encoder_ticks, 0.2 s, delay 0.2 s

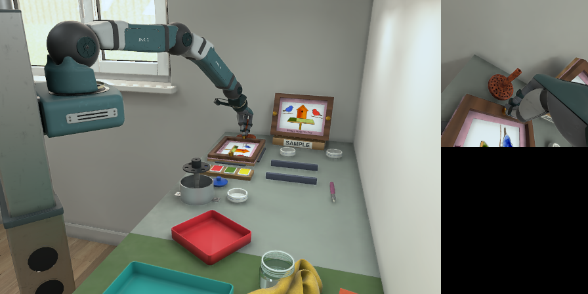R joints -18 83 47 13 0, 767 247 56, 1 0 -100, 95 31 1, 0, tips 15 40 124, 23 47 124, 6 46 123. Torso joints 771. Base. Camera -137 -908 507, 53 78 -34, 83 -56 0
1842,2993,2582,2190,2049,0,15,40,124,23,47,124,6,46,123,771,0,0,2048

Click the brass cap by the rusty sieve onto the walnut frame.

1842,3029,2560,2186,2048,0,16,48,122,22,46,123,6,45,123,769,0,0,2048
